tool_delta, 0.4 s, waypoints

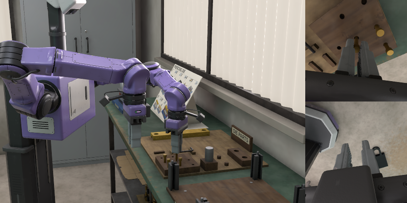R -56 416 1130, 0 100 0, 28 0 -96, 22. L 88 541 1388, 0 100 0, -46 0 -89, 12. Base. Camera 1404, 0 25 97, 100 0 0

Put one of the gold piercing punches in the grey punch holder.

R500500500 L485479459500500494488 B500500500
